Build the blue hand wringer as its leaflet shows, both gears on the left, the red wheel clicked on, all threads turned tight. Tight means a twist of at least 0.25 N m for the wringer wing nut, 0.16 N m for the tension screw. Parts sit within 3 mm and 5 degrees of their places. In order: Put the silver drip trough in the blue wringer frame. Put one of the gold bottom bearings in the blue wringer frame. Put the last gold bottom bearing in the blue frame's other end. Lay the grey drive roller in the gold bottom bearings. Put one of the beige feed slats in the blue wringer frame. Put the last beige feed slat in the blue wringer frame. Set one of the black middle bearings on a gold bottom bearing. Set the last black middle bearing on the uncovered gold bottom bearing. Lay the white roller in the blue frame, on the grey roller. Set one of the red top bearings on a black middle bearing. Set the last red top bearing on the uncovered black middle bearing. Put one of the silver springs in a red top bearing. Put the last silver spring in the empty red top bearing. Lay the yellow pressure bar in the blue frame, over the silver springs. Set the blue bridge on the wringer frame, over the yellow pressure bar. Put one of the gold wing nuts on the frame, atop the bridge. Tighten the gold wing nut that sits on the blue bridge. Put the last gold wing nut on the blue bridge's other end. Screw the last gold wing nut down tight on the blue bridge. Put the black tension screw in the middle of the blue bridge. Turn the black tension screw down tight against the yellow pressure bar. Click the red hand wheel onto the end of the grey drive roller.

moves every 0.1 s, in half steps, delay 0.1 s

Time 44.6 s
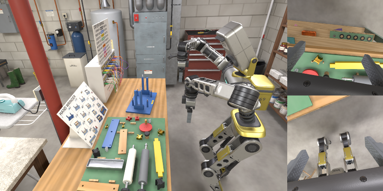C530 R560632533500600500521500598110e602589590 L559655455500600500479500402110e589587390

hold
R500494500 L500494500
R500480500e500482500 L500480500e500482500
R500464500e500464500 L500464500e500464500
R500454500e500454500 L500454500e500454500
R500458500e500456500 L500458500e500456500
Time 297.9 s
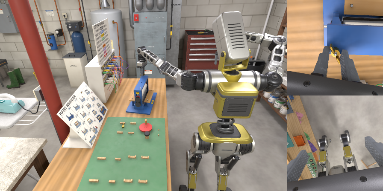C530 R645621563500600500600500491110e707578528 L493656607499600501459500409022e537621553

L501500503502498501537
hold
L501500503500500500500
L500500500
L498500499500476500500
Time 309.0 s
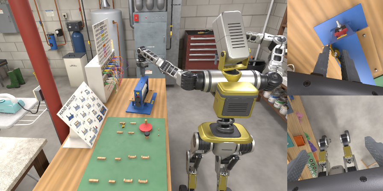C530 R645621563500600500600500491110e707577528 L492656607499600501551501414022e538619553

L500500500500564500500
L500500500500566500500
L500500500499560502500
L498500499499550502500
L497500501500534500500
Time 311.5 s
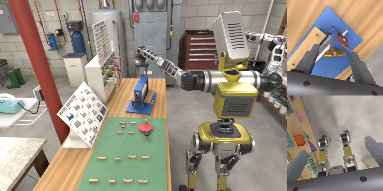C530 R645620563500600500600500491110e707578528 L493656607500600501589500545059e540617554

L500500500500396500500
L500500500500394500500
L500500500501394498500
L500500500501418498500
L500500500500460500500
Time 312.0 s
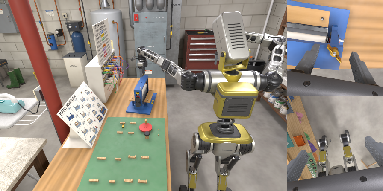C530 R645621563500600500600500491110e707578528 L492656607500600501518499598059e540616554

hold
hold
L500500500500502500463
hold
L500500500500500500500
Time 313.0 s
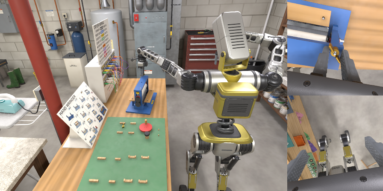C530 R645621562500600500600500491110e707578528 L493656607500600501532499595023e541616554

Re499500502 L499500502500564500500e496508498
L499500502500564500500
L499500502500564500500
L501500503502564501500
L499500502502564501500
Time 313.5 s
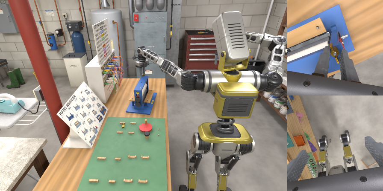C530 R645620562500600500600500491110e707578528 L492656607499600501579500561020e540617554

L501500503500564500500
L501500503500564500503
L502500501500564500500
L502500501499564502500
L502500501499564502500
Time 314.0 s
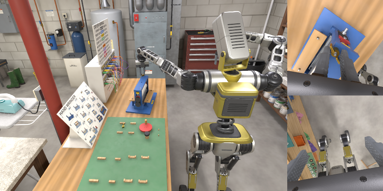C530 R645621563500600500600500491110e707578528 L492656607499600501600501507020e540617554

L502500501500564500500
L502500501500564500500
L502500501500564500500
L502500501500564500497
L500500500500562500500e489508499
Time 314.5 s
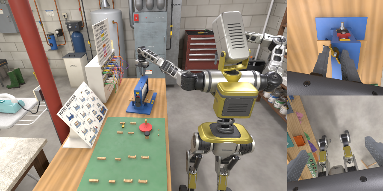C530 R645621563500600500600500491110e707578528 L492656607499600501583502444022e540618554

L502500501498562499500
L500500500499564502500
L500500500499564502500
L500500500499564502500
L500500500500564500500
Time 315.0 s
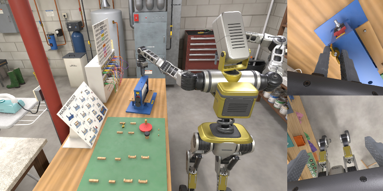C530 R645621563500600500600500491110e707578528 L493656607499600501538501407020e538620554

L500500500500560500500
L500500500500550500500
L498500499500534500500
L497500501500516500500
hold
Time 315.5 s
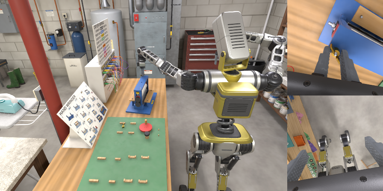C530 R645621563500600500600500491110e707578528 L493656607500600501500501400020e538620553

hold
L499500502499498502539
hold
hold
hold
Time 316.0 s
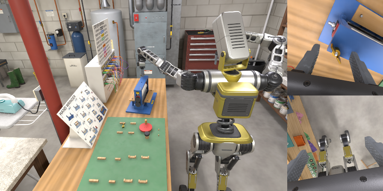C530 R645621563500600500600500491110e707578528 L492656607499600501500501400059e538620553

L500500500501494498500
L500500500501456498500
L500500500501416498500
L500500500500398500500
L500500500500396500500
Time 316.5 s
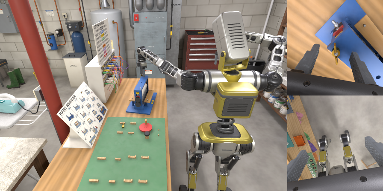C530 R645621563500600500600500491110e707578528 L492656607499600501549501413059e538619553

L500500500503396499500
L500500500503394499500
L500500500501394498500
L500500500501396498500
L500500500500396500500
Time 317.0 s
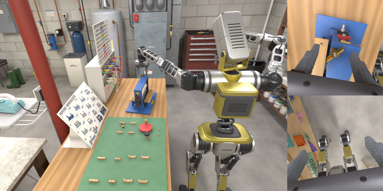C530 R645621563500600500600500491110e707578528 L492656607500600501598501483059e539618554

L500500500500394500500e501504498
L500500500501394498500
L498500499501394498500
L500500500501396498500
L502500501500396500500
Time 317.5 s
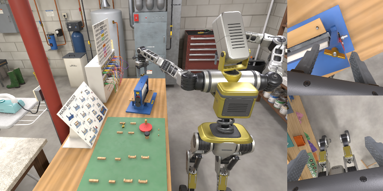C530 R645621563500600500600500491110e707578528 L492656607500600501569500572059e540617554

L500500500500394500500
L500500500503402499500
L500500500503438499500
L500500500500478500500
hold
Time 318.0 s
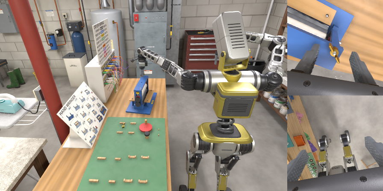C530 R645621563500600500600500491110e707578528 L492656607499600502500498600059e541616554

L500500500500500500463
hold
hold
hold
L500500500500506500500
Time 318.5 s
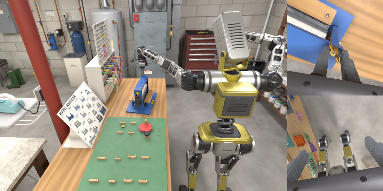C530 R645621563500600500600500491110e707578528 L492656607499600502499498600022e541616554

L500500500500528500500
L500500500499550502500
L499500502499560502500
L499500502499564502500
L499500502500564500500
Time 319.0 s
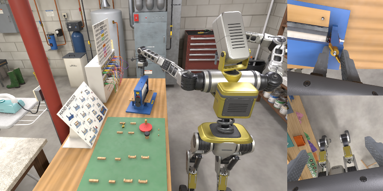C530 R645621562500600500600500491110e707578528 L493656607499600501541499591023e541616554

L499500502500564500497
L499500502500564500509
L499500502499564502500
L498500504501564503500
L498500504502564501500e496508498
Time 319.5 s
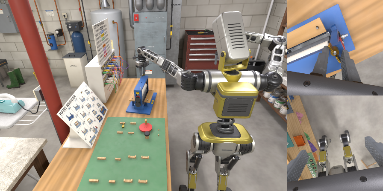C530 R645621562500600500600500491110e707578528 L493656607499600500584500554024e540617554

L498500504502550501500
L498500504500534500507
L498500504500526500500
L500500500500492500500
hold
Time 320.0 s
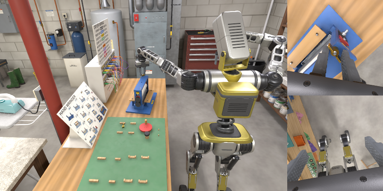C530 R645621562500600500600500491110e707577528 L493656607499600501594500535023e540617554

L500500500500494500509
hold
hold
L500500500500510500500
L500500500500516500500
L500500500500512500500
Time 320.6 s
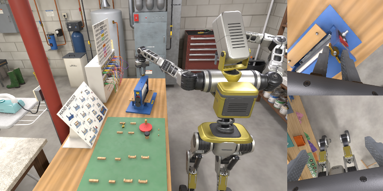C530 R645621563500600500600500491110e707577528 L493656607499600501594500533024e540617554

hold
hold
L500500500500504500510
hold
hold
hold
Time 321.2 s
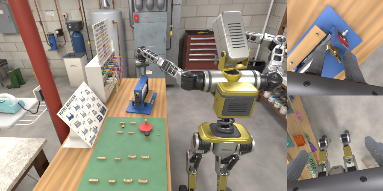C530 R645621563500600500600500491110e707577528 L493656607499600501595500530034e540617554

L500498500
L500486500500498500500
L498468499500496500500
L490454485500492500500
L476450469501488498500
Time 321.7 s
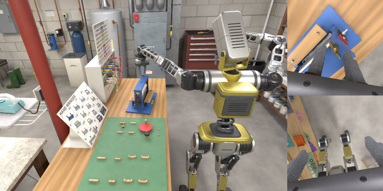C530 R645621563500600500600500491110e707577528 L492651606499600501594501533034e539614554

L456468446501484498500
L441490426500480500524e499506502
L437512417500478500500e505504503
R500500500e500500500 L441520415500476500500e502494501
Re501500498 L446528413497476501500e502492501
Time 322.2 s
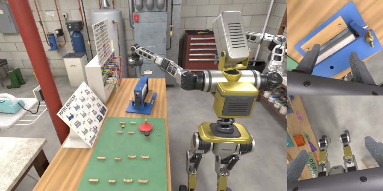C530 R645621563500600500600500491110e707577529 L479648589500600502588499548058e539614554

L453534412497476501500e500492500
L461538410498474499500e498504499
L467542408498474499500
L470546407497474501500
L474548407499472502500
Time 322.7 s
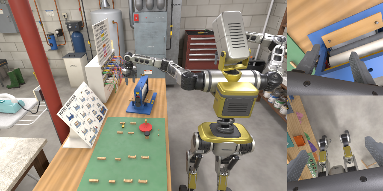C530 R645620563500600500600500491110e707577528 L467658565500600501574499567058e538615554

L480548408500472500500
L483550408498474499500
L485550408498474499500
L488552410500474500500
L489552409500474500500
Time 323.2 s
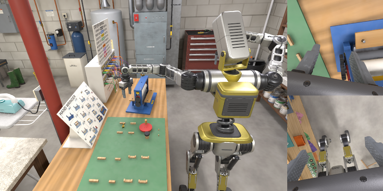C530 R645621563500600500600500491110e707577528 L462671540500600501554499584058e534623552

L489552409498474499500
L489552409498474499500
L489552409500474500500
L489550409499476502500e463530472
L488550410500478500500e459532465
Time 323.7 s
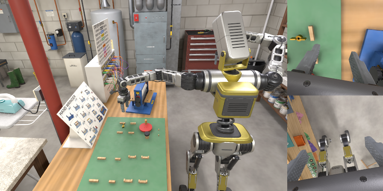C530 R645621563500600500600500491110e707577528 L459685515500600501532499595058e526629546

L488550415500478500500e461522466
L490546420498480499500e463514467
L494534438498486499500e472514472
L495522459499492502500
L497512480499496502500
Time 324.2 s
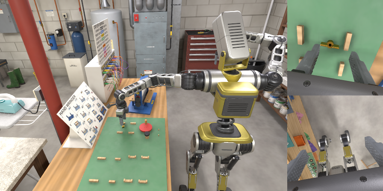C530 R645620563500600500600500491110e707577528 L457697495501600500516500599058e516635537

hold
hold
L500498500
L500500500
L498510499
L496518498
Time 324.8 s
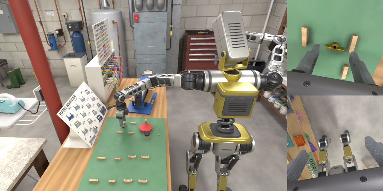C530 R645621563500600500600500491110e707577528 L456699494500600500515500599058e515636536

L499520497
L501516498
L500510500
hold
hold
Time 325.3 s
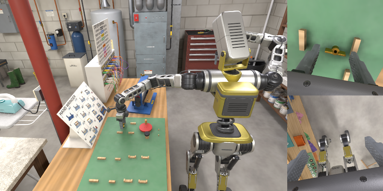C530 R645620563500600500600500491110e707577528 L456702493500600500515500599058e514637535

hold
L500500500500500500470
hold
hold
hold
L500490500
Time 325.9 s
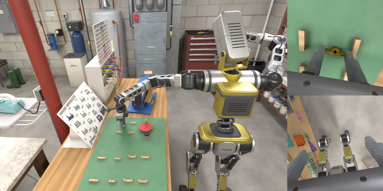C530 R645620563500600500600500491110e707577528 L456702493500600500515500599039e514637535

L500474500
L505454507500498500500
L512434520500494500500
L522424536500488500500
L533422553500486500500
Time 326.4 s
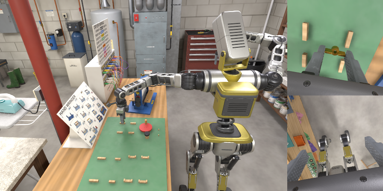C530 R645620563500600500600500491110e707577528 L459688497500600500510500599039e517632540

L541424564501484498500e552476543
L543426570501482498500
L544430571501482498500
L545432573501482498500e563444540
L545432573500482500500e567442535
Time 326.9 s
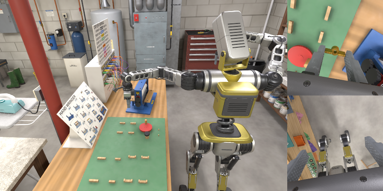C530 R645621563500600500600500491110e707577528 L470669516500600500494500600039e533622551

L545430573498482499500e567438531
L545432573499482497500e569436523
L545432573501482498500e567434515
L545436573500484500500e570440509
L545446573500486500500e565456505
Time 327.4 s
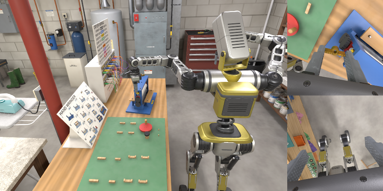C530 R645620563500600500600500491110e707577528 L482652534500600500479500598039e548609556

L538470561500488500500e552466500
L524502540500492500500e532480499
L512518520501496498500
hold
L500504500
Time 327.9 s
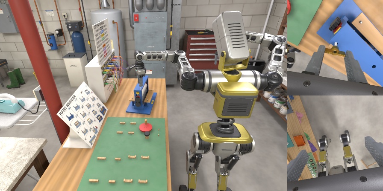C530 R645620563500600500600500491110e707577528 L489649545501600500471500596039e560602556

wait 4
L499502502
hold
L500500500
hold
hold
L500500500
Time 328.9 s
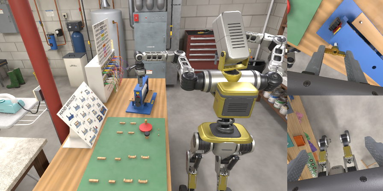C530 R645620563500600500600500491110e707577528 L489649545501600500471500596039e559602557

L498504499499500502500
L497510501500500504500
L499512502
L500512500
L501512498
L500510500
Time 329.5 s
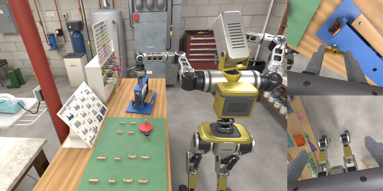C530 R645620563500600500600500491110e707577528 L488651545499600500471500596039e560603557

L500510500
L500510500
L500508500
hold
hold
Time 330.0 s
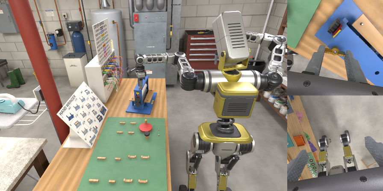C530 R645620563500600500600500491110e707577528 L488654545499600500471500596039e560605557

hold
L500500500498544499500
L500500500498588499500
L500500500498606499500
L500498500499608502500
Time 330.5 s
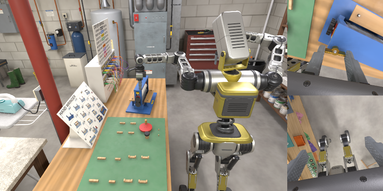C530 R645621563500600500600500491110e707577528 L488654545499600500513500599039e560604557

L500498500498608499500
L500498500498600499520
L500498500497564501500
hold
L500500500
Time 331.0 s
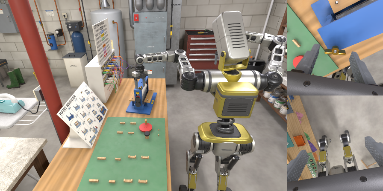C530 R645620563500600500600500491110e707577528 L488654545499600500579501561059e561600556

L497500501
L487500507
L477500513
L469502504
L465502489
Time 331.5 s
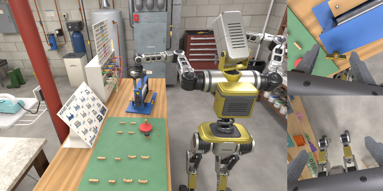C530 R645621563500600500600500491110e707577528 L485654547498600499579502561059e558601556

L477500488
hold
L500498500
hold
L502500496
